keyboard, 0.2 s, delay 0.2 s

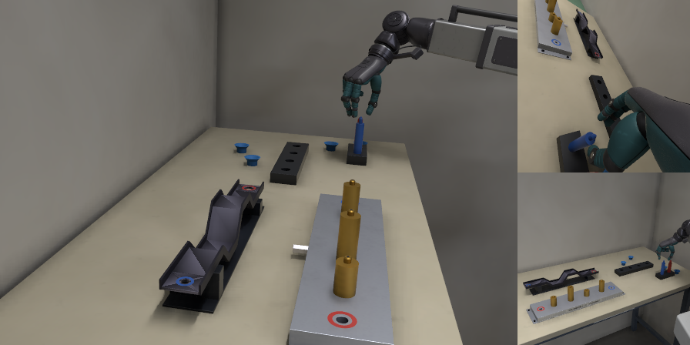R 269 259 1305, 0 100 1, -85 0 -53, 40, tips 15 20 122, 24 75 123, 6 75 123, -9 31 78, -19 32 71. Base. Camera 1214, 1 32 95, 100 -4 0

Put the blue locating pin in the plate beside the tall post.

> d1 f21 x16 thumb 0 3 0 index 0 -4 0 middle 0 -5 0
